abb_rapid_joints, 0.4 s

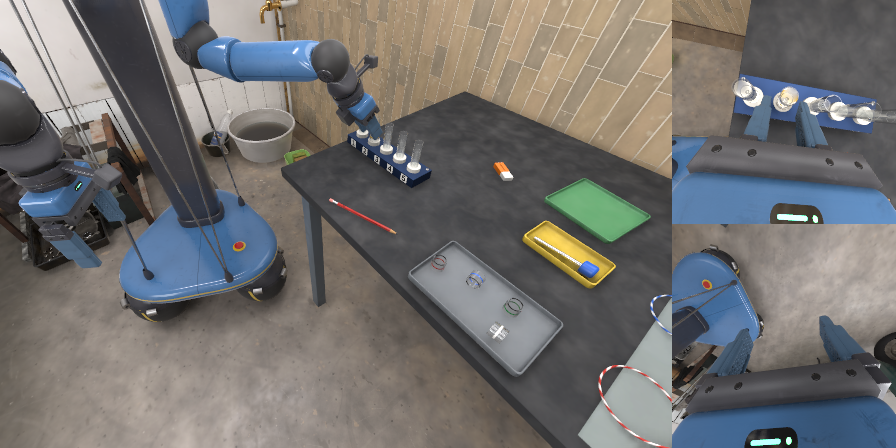R joints -32 15 88 0 -102 130, 459 25 85, 1 1 -100, 99 -13 1, 94. L joints 55 -7 105 -28 -80 -121, 211 582 72, -21 50 -84, 92 40 0, 36. Torso joints 656. Base. Camera 884 334 484, -66 16 -73, 23 97 0
T_ROB_R: MoveAbsJ [-32.4,14.5,87.9,0.1,-101.5,130.1], vmax, fine, tool0;
T_ROB_R: g_MoveTo 94.0;
T_ROB_L: MoveAbsJ [54.9,-7.2,104.9,-28.0,-80.1,-120.9], vmax, fine, tool0;
T_ROB_L: g_MoveTo 36.2;
Set_torso [656.2];
Set_base [0.0,0.0,0.0];

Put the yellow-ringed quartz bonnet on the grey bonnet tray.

T_ROB_L: MoveAbsJ [57.4,-5.8,101.1,-27.6,-76.7,-121.9], vmax, fine, tool0;
Set_base [0.1,0.1,0.0];
